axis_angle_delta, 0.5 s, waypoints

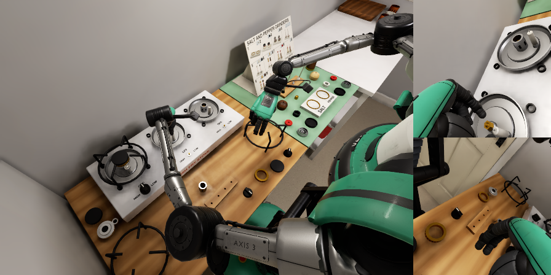R 347 -115 184, -1 -1 -100, -26 97 0, 40, tips 15 19 125, 24 74 126, 7 75 126, -10 41 66, -21 39 59. L 602 125 156, 3 1 -100, -77 64 -2, 15, tips 15 -26 124, 15 -68 125, 6 -44 72, -10 -41 65, -22 -39 59. Base. Camera 157 390 790, 40 -43 -81, -71 -71 2

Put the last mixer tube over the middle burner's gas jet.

right position: 0.0 0.0 0.0; gripper: 4.0; thumb: 0.0 0.0 0.0; index: 0.0 0.0 0.0; middle: 0.0 0.0 0.0; ring: 0.0 0.0 0.0; little: 0.0 0.0 -0.1
left position: 0.0 0.0 0.9; rotation: -0.02 0.99 -0.13 0.1; gripper: 1.7; thumb: -0.1 0.4 0.1; index: 0.0 -0.5 0.2; middle: 0.0 0.0 0.6; ring: 0.0 0.0 0.1; little: 0.0 0.0 0.0
base: 0.0 0.0 0.0
